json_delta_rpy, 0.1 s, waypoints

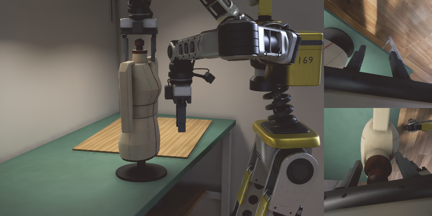R 435 14 380, 0 -1 -100, -99 12 0, 72. L 320 200 206, 0 0 -100, 0 100 0, 52. Base. Camera 428 1486 524, -4 -98 -20, -100 4 0

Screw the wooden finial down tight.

{"right": {"position": {"x": -0.3, "y": 0.0, "z": 44.8}, "rotation": {"roll": 0.0, "pitch": 0.0, "yaw": 0.7}}, "left": {"position": {"x": 0.2, "y": 0.0, "z": -0.4}, "rotation": {"roll": 0.0, "pitch": -0.1, "yaw": 0.3}}, "base": {"forward": -0.3, "left": 0.0, "turn_left": 0.1}}
